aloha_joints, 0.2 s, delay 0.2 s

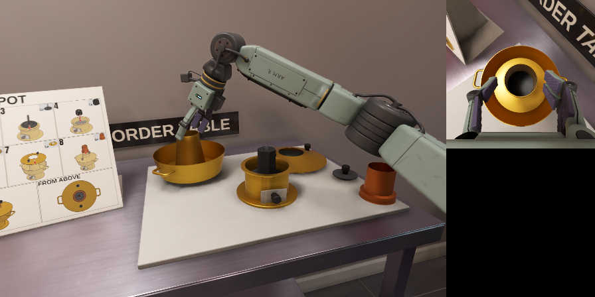R joints 14 103 -66 62 -91 85 3, 886 274 146, 35 39 -85, 74 -67 0, 86. Torso joints 575. Camera 208 378 333, 90 -26 -34, -30 -95 -5
[0.237, 1.802, -1.153, 1.079, -1.584, 1.488, 0.051, 0.72, 0.575]

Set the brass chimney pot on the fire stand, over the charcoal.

[0.233, 1.796, -1.158, 1.076, -1.588, 1.481, 0.049, 0.34, 0.575]
